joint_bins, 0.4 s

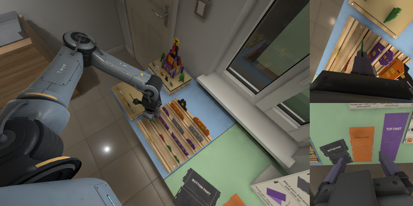R joints -34 129 8 125 -46 9 143, 370 -385 254, 0 0 -100, 0 -100 0, 94. L joints 79 53 -109 114 -67 -17 72, 378 260 116, 1 0 -100, 97 23 0, 3. Torso joints 548. Base. Head 47 63. Camera 203 47 837, 31 34 -89, 74 -68 0

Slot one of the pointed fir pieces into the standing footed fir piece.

128 128 128 128 128 128 128 255 135 143 129 124 126 137 168 0 128 128 128 128 128 128
